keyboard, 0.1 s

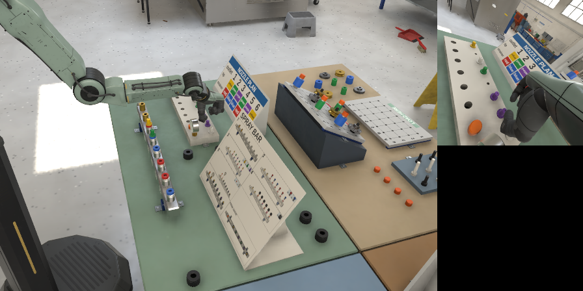R -12 908 1359, 3 100 5, 57 -6 82, 12, tips 22 35 129, 23 78 131, 8 52 90, -13 48 79. Base. Camera 977, 2 61 79, 100 -3 0

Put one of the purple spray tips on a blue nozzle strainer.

-
